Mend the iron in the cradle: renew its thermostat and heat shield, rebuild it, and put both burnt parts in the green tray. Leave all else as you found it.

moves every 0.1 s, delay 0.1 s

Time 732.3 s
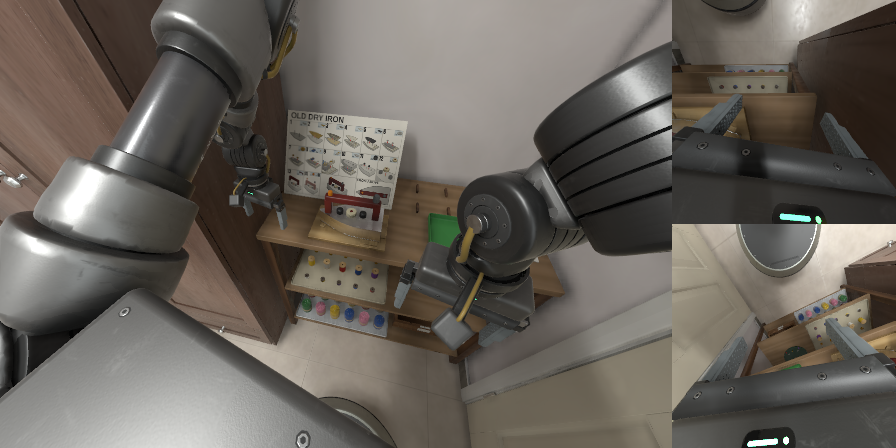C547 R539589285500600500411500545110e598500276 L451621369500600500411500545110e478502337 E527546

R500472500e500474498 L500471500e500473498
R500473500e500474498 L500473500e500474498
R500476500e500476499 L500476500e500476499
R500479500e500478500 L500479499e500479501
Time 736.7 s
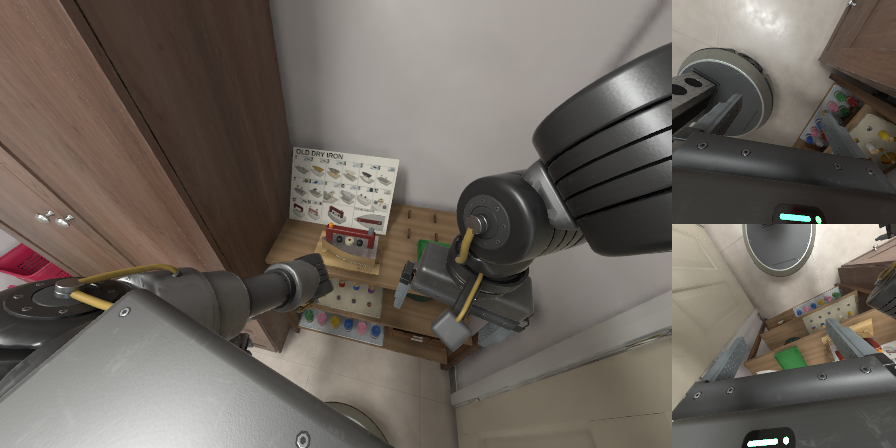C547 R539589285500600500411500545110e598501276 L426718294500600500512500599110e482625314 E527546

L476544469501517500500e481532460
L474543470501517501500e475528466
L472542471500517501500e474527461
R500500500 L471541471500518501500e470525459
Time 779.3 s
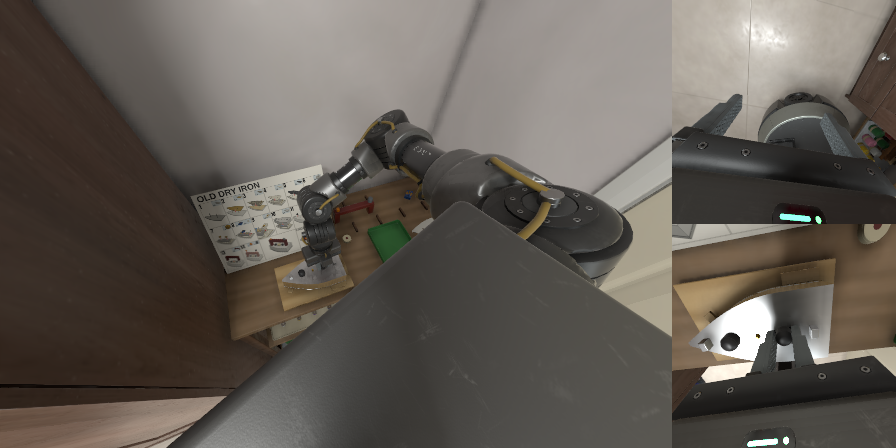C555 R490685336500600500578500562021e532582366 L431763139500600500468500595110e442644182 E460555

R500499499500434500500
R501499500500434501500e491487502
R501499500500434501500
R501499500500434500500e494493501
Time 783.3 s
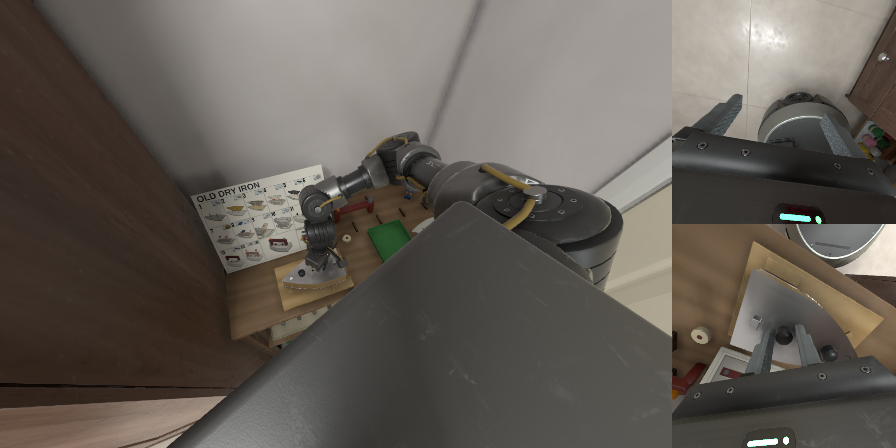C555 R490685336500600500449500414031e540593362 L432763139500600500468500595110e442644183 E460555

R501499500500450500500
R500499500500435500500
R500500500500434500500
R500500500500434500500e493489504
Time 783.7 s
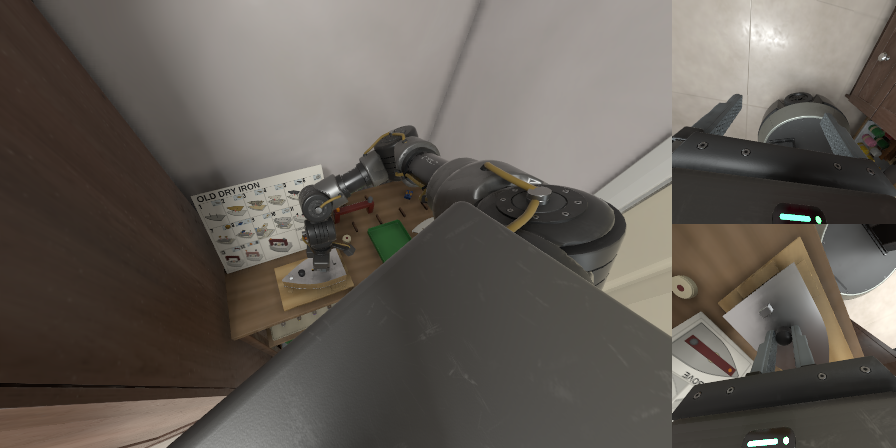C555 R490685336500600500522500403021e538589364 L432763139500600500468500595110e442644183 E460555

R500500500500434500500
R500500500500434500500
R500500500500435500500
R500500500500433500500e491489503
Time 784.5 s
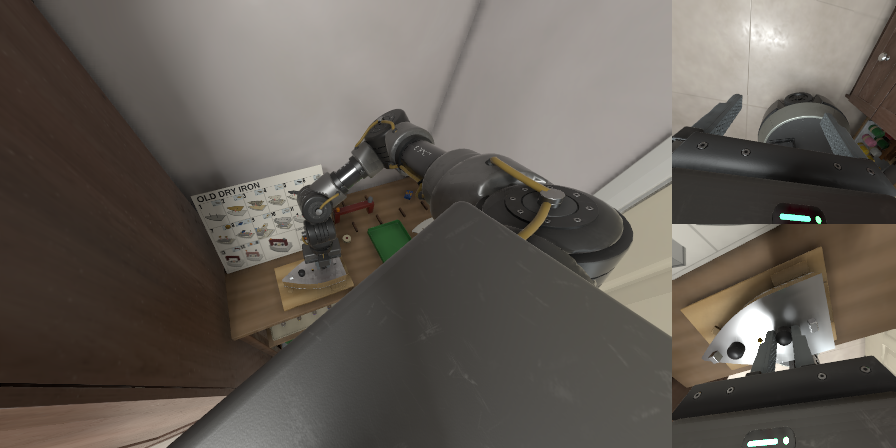C555 R490685336500600500590500543021e532581366 L432763139500600500468500595110e442644183 E460555

R501499500500434500500
R501499500500434500500e490487502
R501499500500434500500
R501499500500434500500
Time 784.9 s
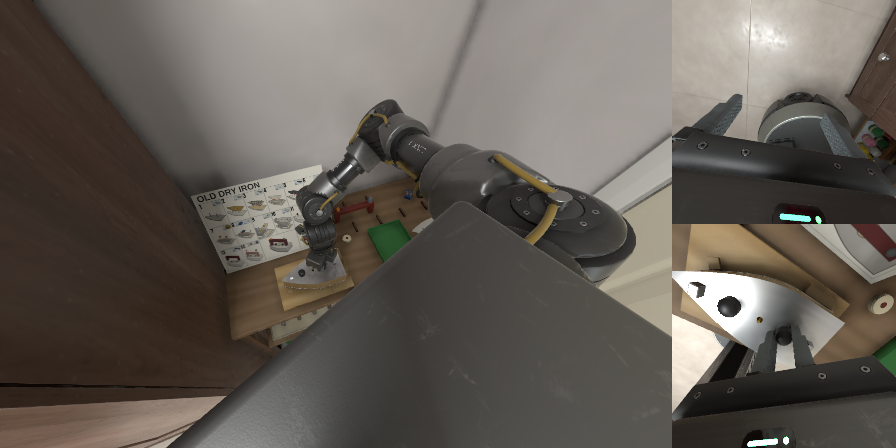C555 R490685336500600500522500597021e527577367 L432763139500600500468500595110e442644183 E460555

R501499500500434500500e499497501
R501499500500434500500e502501500
R501499500500433500500e503502500
R501499501500434500500
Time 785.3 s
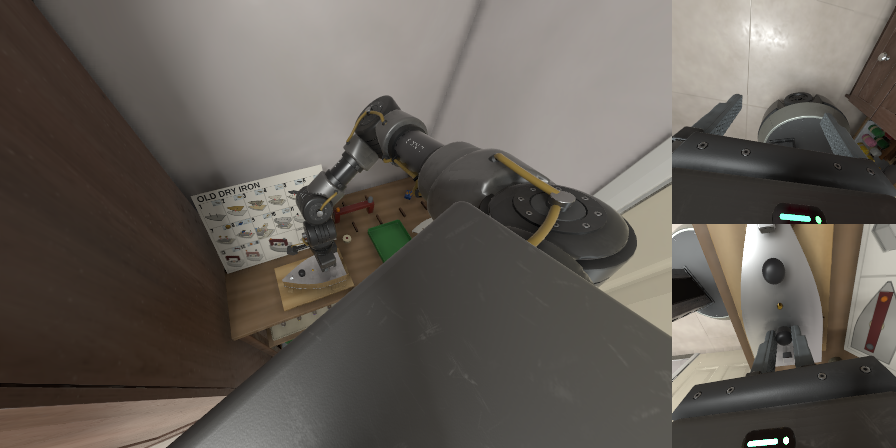C555 R490685336500600500438500578021e527576366 L432763139500600500468500595110e442644182 E460555

R501499501500434500500e502499501
R501499501500434500500
R501499501500442500510
R501499501500482500500
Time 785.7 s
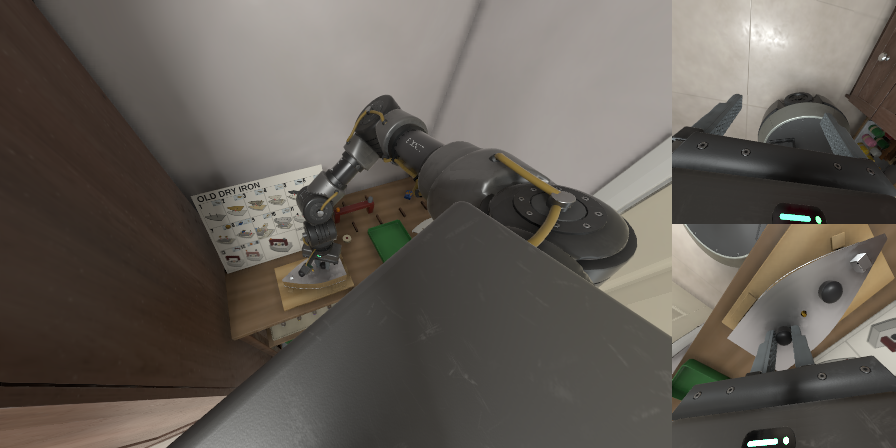C555 R490685336500600500400500503022e526575367 L432763139500600500468500595110e442644183 E460555

R501499501500529500500
R500500500500557500500
R500501500500564500500
R499500500500565500500
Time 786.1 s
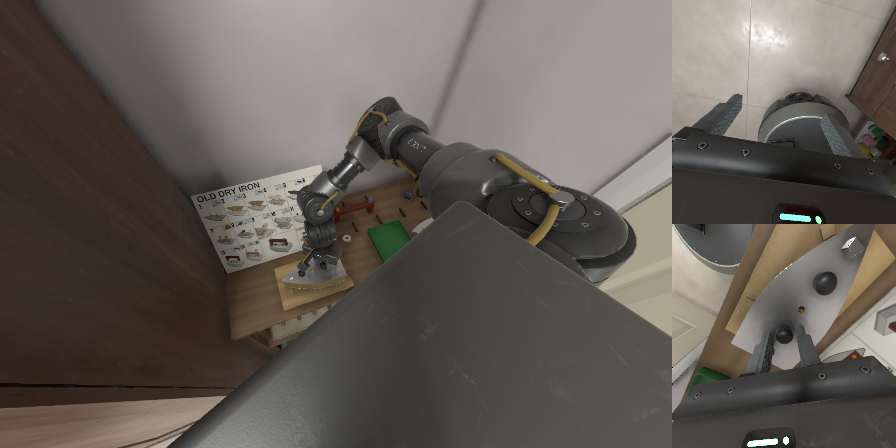C555 R490684336500600500417500556031e529578367 L431763139500600500468500595110e442644183 E460555

R500500500500565500500
R500500500500564500500e507509498
R500500500500564500500
R500500500500564500500
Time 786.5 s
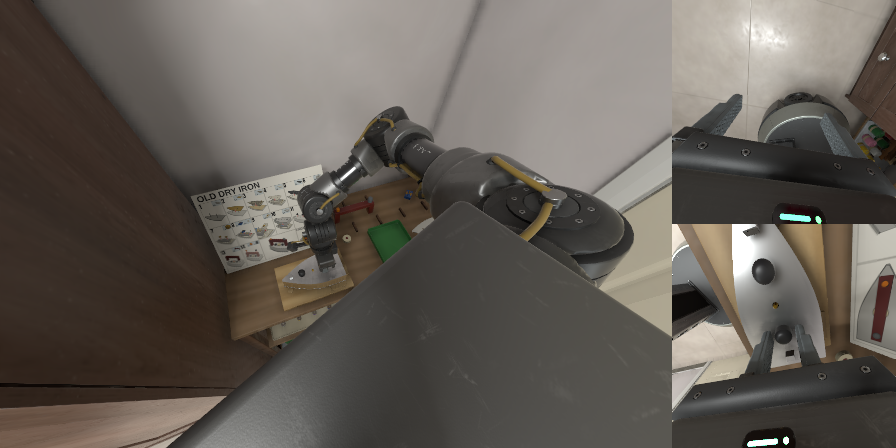C555 R490684336500600500490500599031e533582366 L431763139500600500468500595110e442644182 E460555

R500500500500565500500
R500500500500565500500
R500500500500565500500e507508498
R500500499500565500500
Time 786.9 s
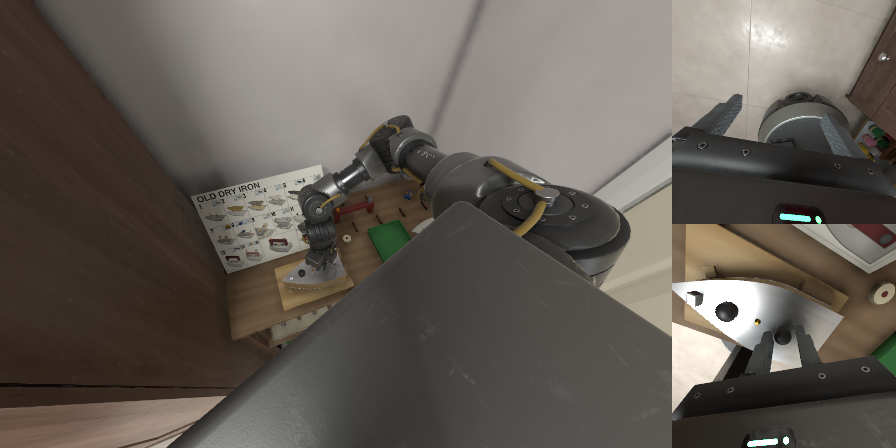C555 R490685336500600500570500571031e536586365 L431763139500600500468500595110e442644182 E460555

R499500500500564500500
R500500500500564500500
R500500500500564500500
R501500500500564500500e504507497
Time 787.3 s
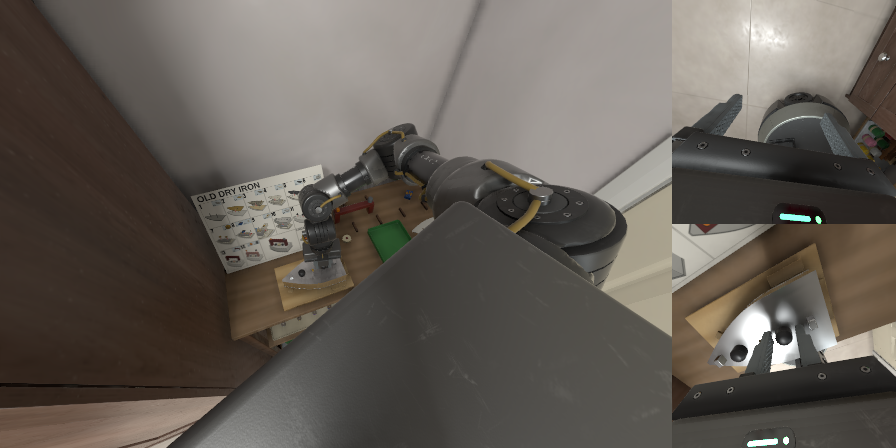C555 R490684336500600500600500492031e539590363 L432763139500600500468500595110e442644182 E460555

R500500500500564500500
R500500500500565500500
R500500499499565500500e503507497
R500500500499565500500e499500500
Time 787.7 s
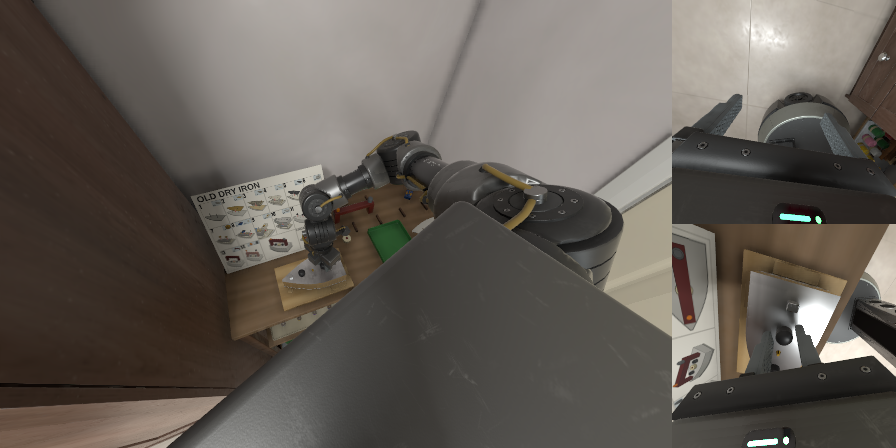C555 R490684336500600500557500418031e540593362 L432763139500600500468500595110e442644183 E460555

R500500500500564500500
R500500500500564500500e499500499
R500500499500564500500e499499500
R500499500500564500500
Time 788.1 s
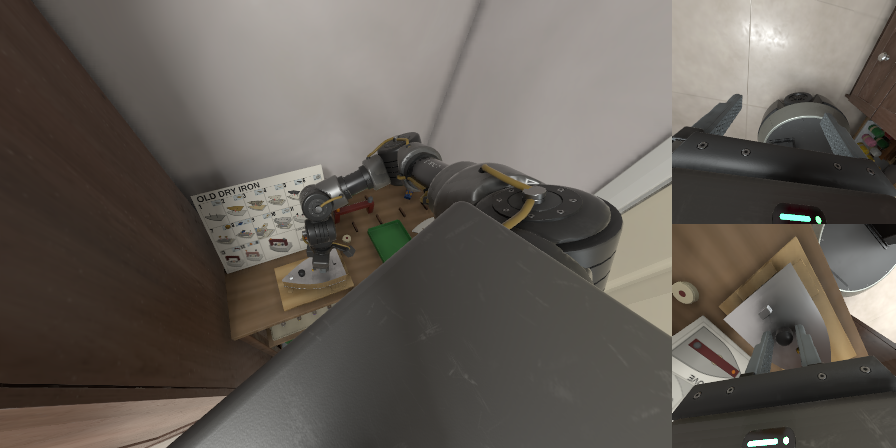C555 R490685336500600500474500403031e540593362 L431763139500600500468500595110e442644182 E460555

R500500500499556500485
R500500500499516500500e500500500
R500500500500471500500
R500500500500443500500
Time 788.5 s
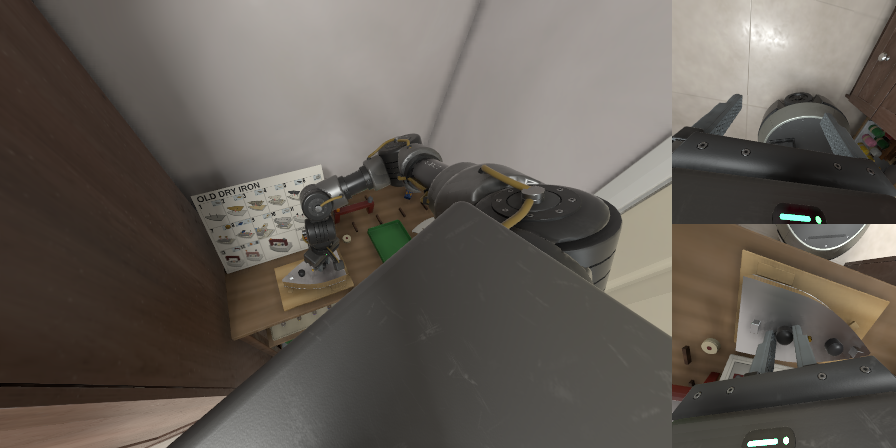C555 R490684336500600500449500414022e540593362 L431763139500600500468500595110e442644182 E460555

R500500501500436500500
R500500500501435500500e493490504
R500500500501436500500
R500500500500436500500
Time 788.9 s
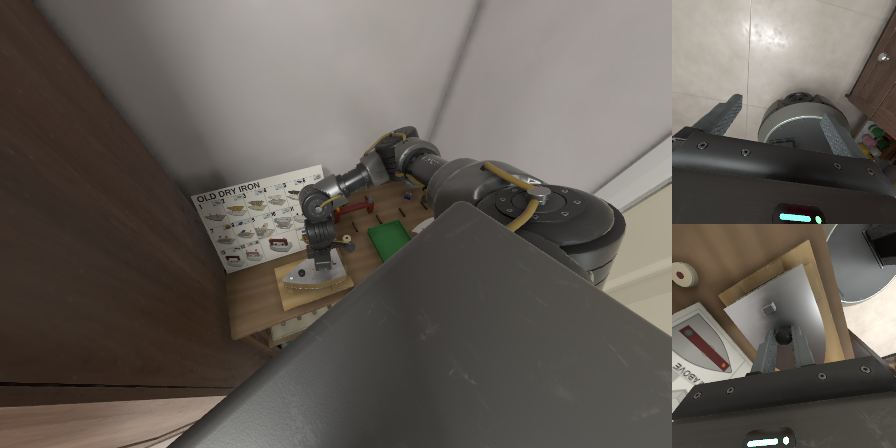C555 R490684336500600500532500405022e538589364 L431763139500600500468500595110e442644182 E460555

R500500500500435500500
R500500500500436500500e493489504
R500500500500436500500
R500500500500436500500
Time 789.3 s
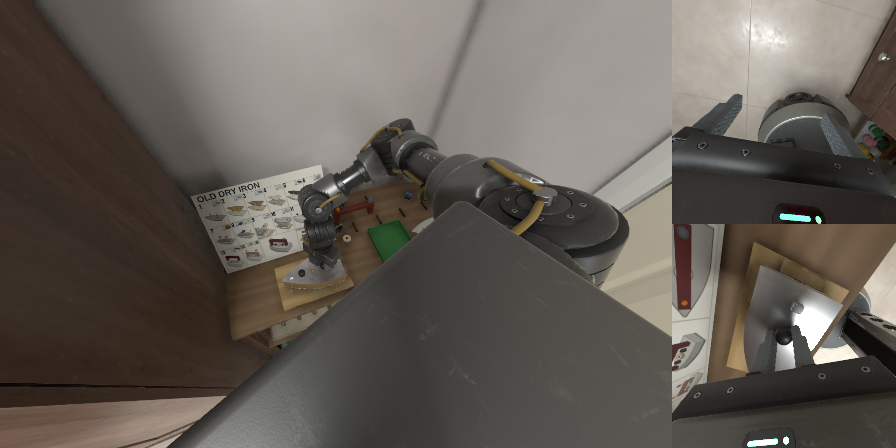C555 R490684336500600500593500464022e535586365 L431763139500600500468500595110e442644182 E460555

R500500500500436500500
R501500500500435501500e492489503
R501500500500436501500
R501500500500436500500
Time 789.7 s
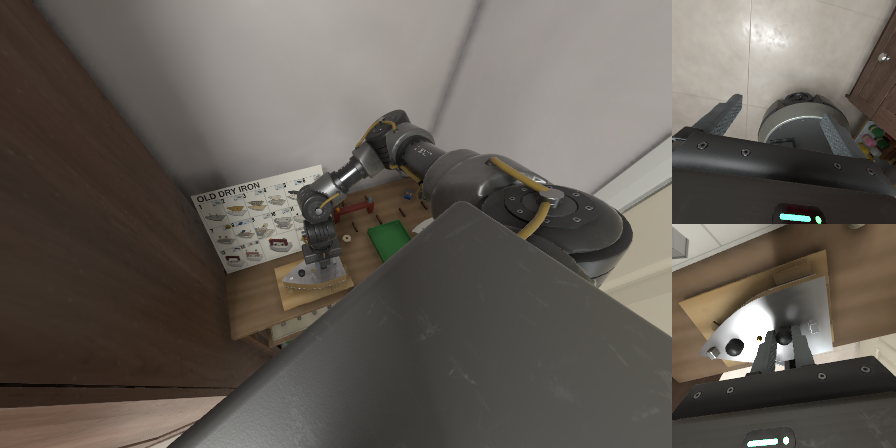C555 R490684336500600500587500549022e532581366 L432763139500600500468500595110e442644183 E460555

R501500500500436500500
R501500500500436500500e492489502
R501500500500436500500
R501500500500436500500
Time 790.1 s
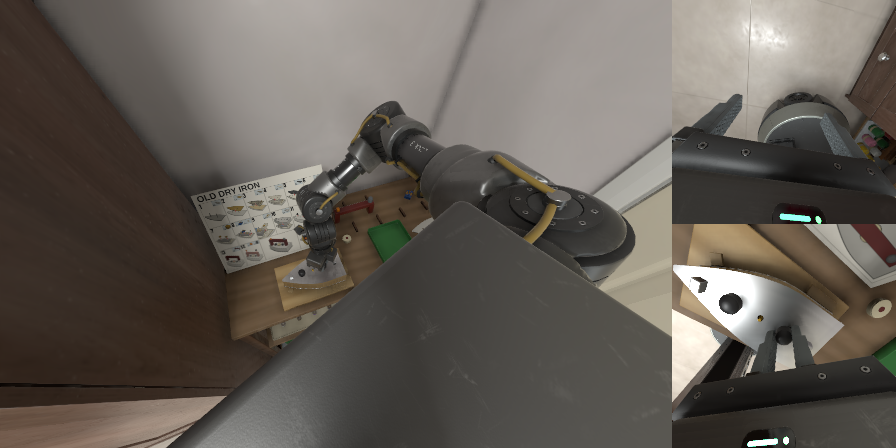C555 R490684336500600500519500598021e529578367 L432763139500600500468500595110e442644182 E460555

R501500500500435500500
R501500500500436500500e497496501
R501499500500436500500
R501499500500436500500e504501501
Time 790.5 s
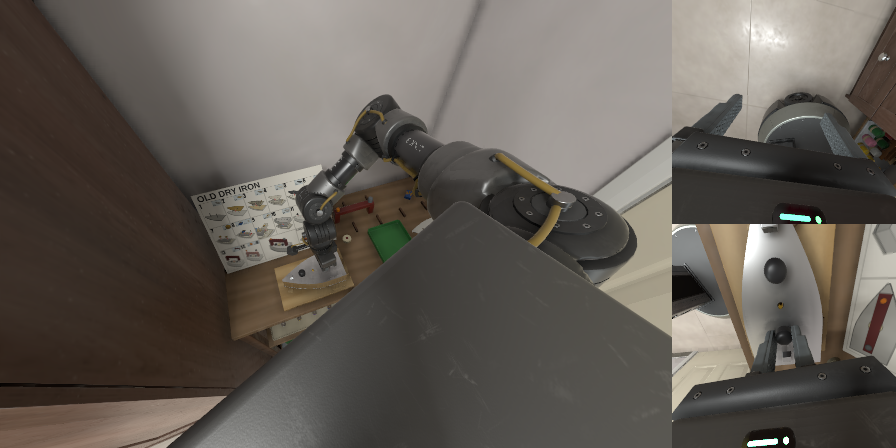C555 R490684336500600500437500578021e527575367 L432763139500600500468500595110e442644183 E460555

R501498500500435500500
R501497500500435500500
R501497501500438500500
R500498501500459500500
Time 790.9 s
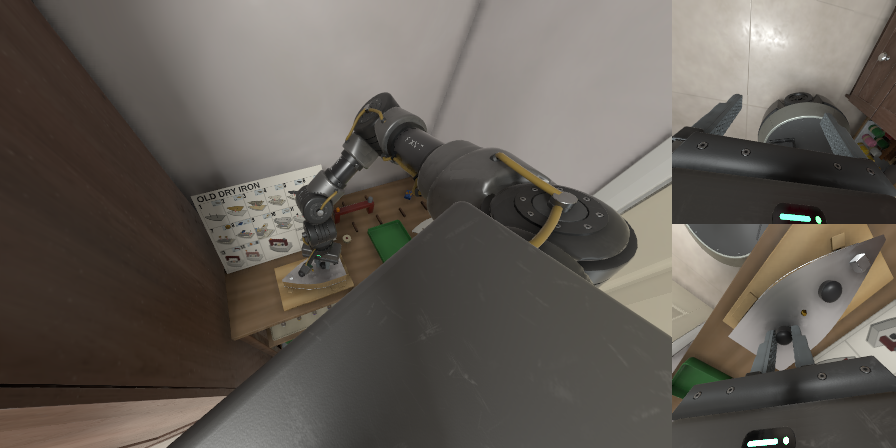C555 R490684336500600500400500502021e525573367 L431763139500600500468500595110e442644183 E460555

R500499500500482500500
hold
hold
hold
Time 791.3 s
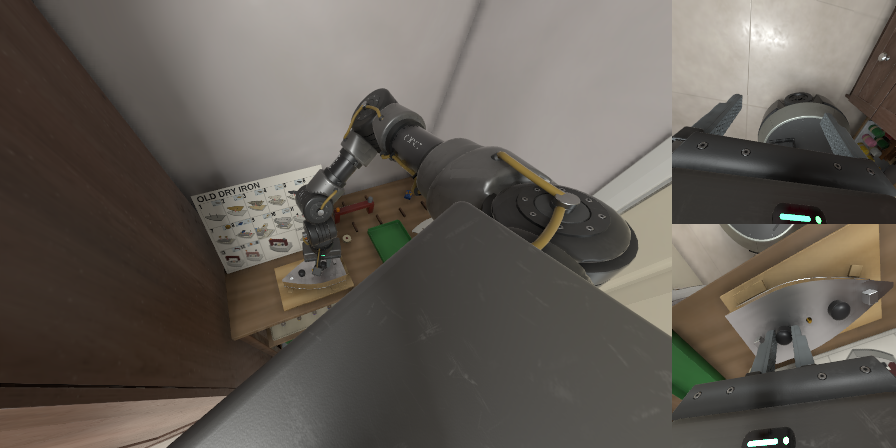C555 R490683336500600500401500486021e525573367 L431763139500600500468500595110e442644182 E460555

R500497500500510500500
R500493500500521500500
R498488500500534500500
R496486500500543500500e502494502
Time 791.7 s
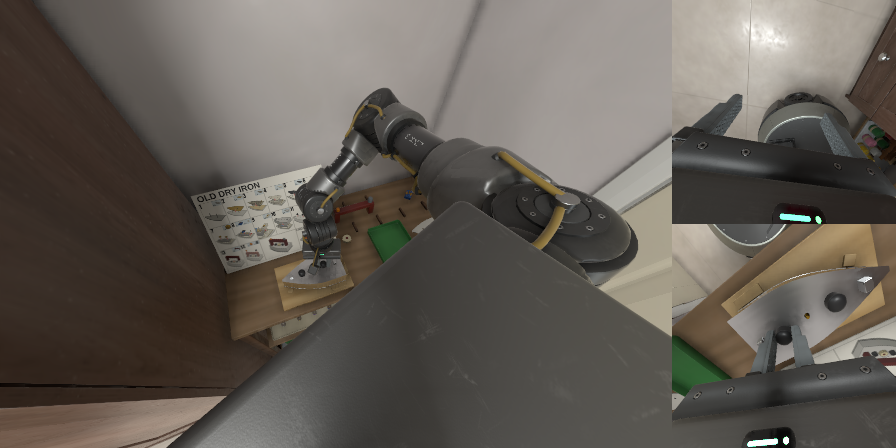C555 R490681336500600500401500511021e526572367 L431763139500600500468500595110e442644182 E460555

R490486501500549500500
R483488501500551500500
R475490501500551500500
R470493502500551500500
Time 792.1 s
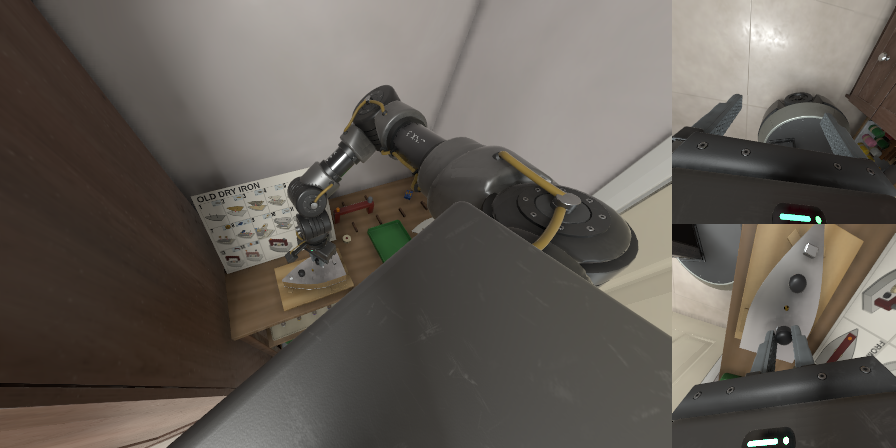C555 R484676336500600500430500571021e524572367 L431763139500600500468500595110e442644182 E460555

R465497502500550500500
R462501502500551500500
R461505501500550500500
R462509502500551500500
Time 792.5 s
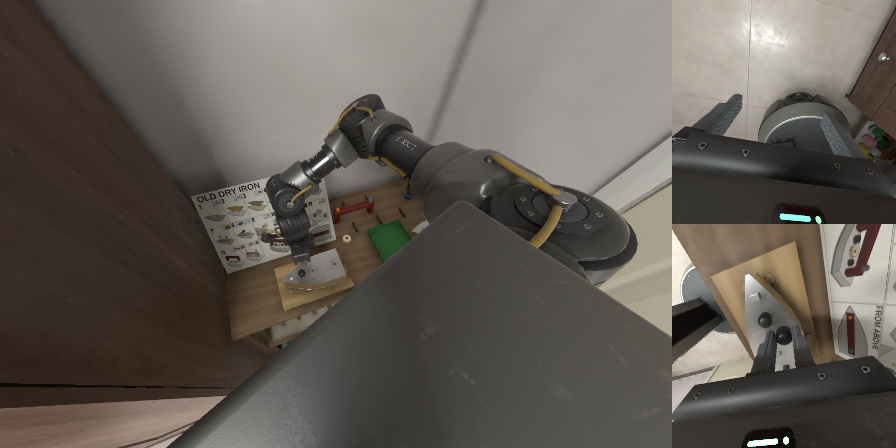C555 R470676337500600500491500600021e515576363 L431763139500600500468500595110e442644182 E460555

R465514501500551500500e475517484
R468518502501551500500
R473522501501550501500
R479524501500549501500
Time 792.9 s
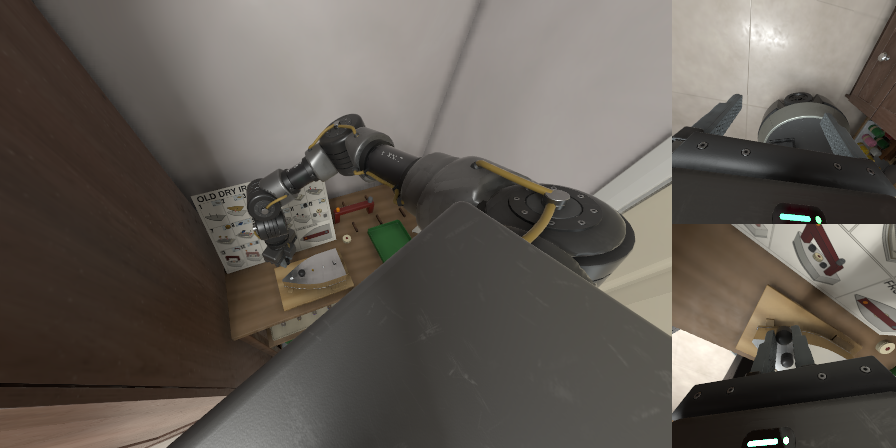C555 R457683338500600500557500582021e506583356 L432763139500600500468500595110e442644183 E460555

R486524501500543501500
R491524501500535500500
R495524500501521500500
R498523500501509500500
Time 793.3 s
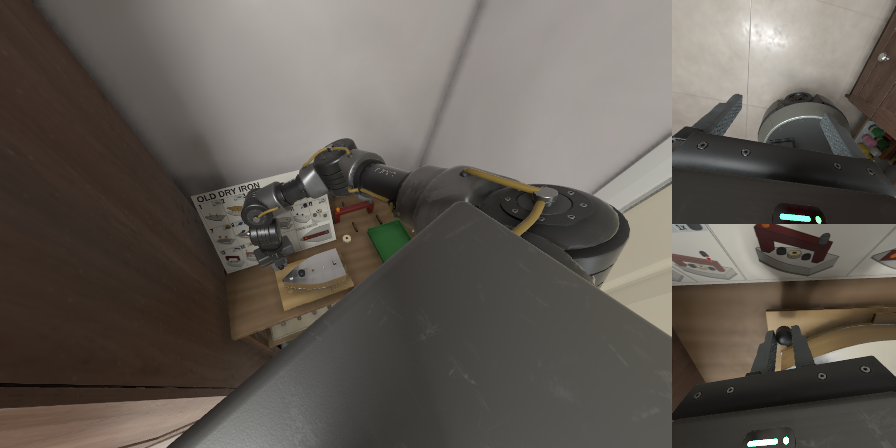C555 R452692338500600500589500546021e503592350 L431763139500600500468500595110e442644182 E460555

R500518500
R500513500
hold
R500502500500500500516
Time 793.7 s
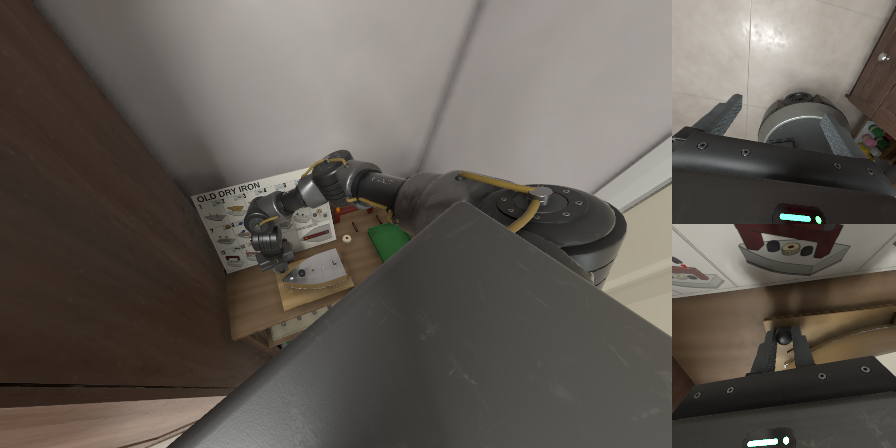C555 R452698338500600500589500545021e503596348 L432763139500600500468500595110e442644182 E460555

hold
hold
hold
R500500500
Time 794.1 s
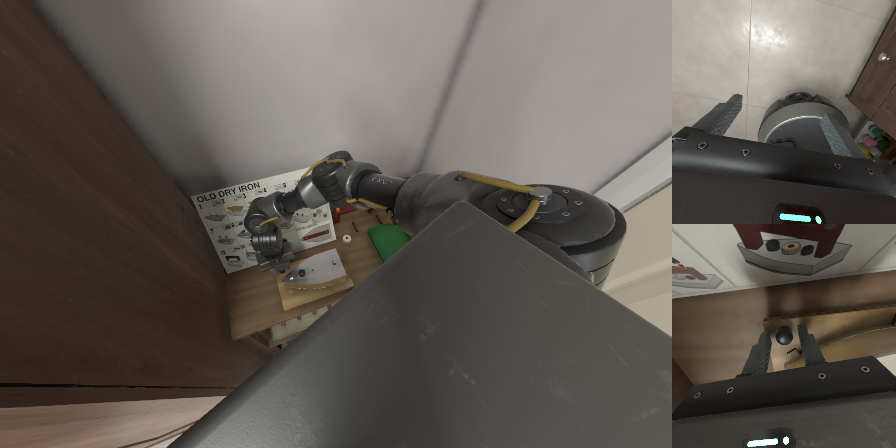C555 R452698338500600500589500545037e503596348 L431763139500600500468500595110e442644182 E460555

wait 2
R500491500
R500482500500501500500
R501475500500505500500
R503475499500512500500
R505474498500526500500
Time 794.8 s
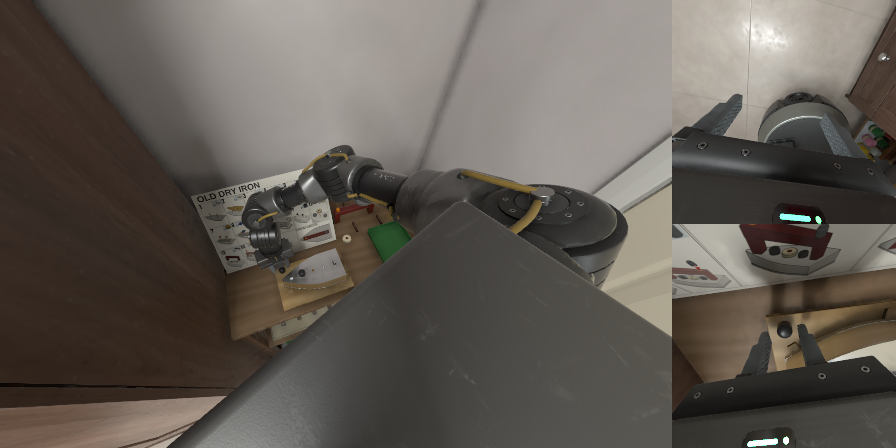C555 R453691338500600500591500541037e505592351 L432763139500600500468500595110e442644182 E460555

R507475498499539500500
R509476496499548500500e509488511
R511477496500552500500e504478513
R513478495500554500500e502473514
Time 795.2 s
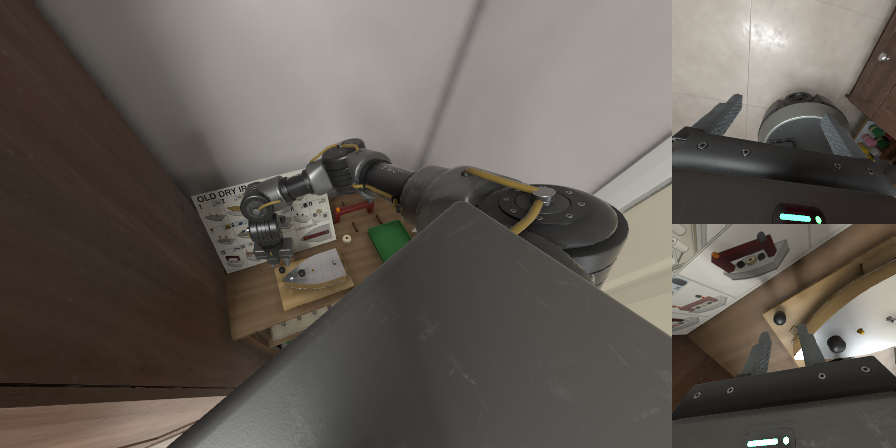C555 R455681337499600500599501489037e508587356 L431763139500600500468500595110e442644182 E460555

R515481493499554499500e505478512
R516483493499554499500e505480510
R517486493499554499500e508485509
R518490494500554500500e508488508
